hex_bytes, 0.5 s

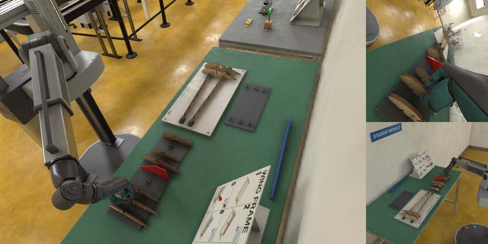R -295 769 346, 35 92 -19, 47 0 88, 5, tips 15 35 122, 24 54 121, 7 56 123, -9 31 78, -19 32 71. Base. Camera 794, -9 74 67, 99 12 0

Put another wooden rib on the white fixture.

7507FA65D8007F17C3FFF8118D779D7E67877D57F37887BF8077EA7AC8247EC7A6800800800
